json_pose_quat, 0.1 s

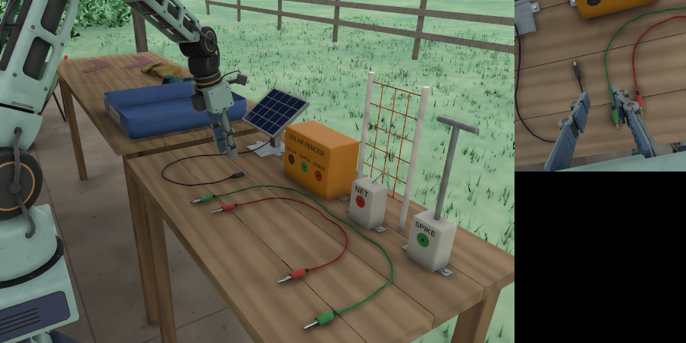R 536 247 989, 23 1 -97, 7 -100 0, 42. Base. Camera 90 -678 1415, 45 78 -44, 86 -50 0
{"arm": {"position": [0.536, 0.247, 0.989], "rotation": [0.003, -0.993, -0.032, -0.115], "gripper": 0.042}, "base": [0.000, 0.000, 0.000]}

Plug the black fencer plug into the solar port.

{"arm": {"position": [0.576, 0.284, 0.956], "rotation": [0.006, -0.992, -0.034, -0.121]}}
